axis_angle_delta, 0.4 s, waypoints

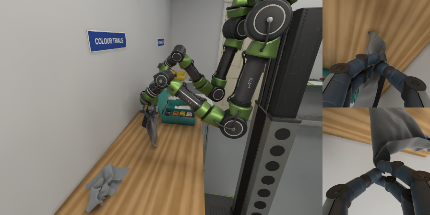R 527 -83 1225, 47 26 -84, -44 90 3, 0, tips 0 -1 142, 12 10 144, -12 1 145. L 511 113 1117, 8 -30 -95, 98 22 2, 0, tips 0 6 146, 12 -3 147, -12 -5 148. Base. Camera 290 879 1494, 19 -90 -38, -98 -20 0

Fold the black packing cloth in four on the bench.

right position: -0.1 -1.9 -1.4; rotation: 0.40 -0.18 -0.90 16.8; thumb: 0.0 1.3 -0.8; index: 0.0 -0.9 -0.4; middle: 0.0 -1.4 -0.7
left position: 1.0 0.6 4.1; rotation: 0.95 0.25 -0.16 10.1; thumb: 0.0 -2.4 -1.4; index: 0.0 1.7 -0.9; middle: 0.0 2.2 -1.1
base: 0.0 0.0 0.0
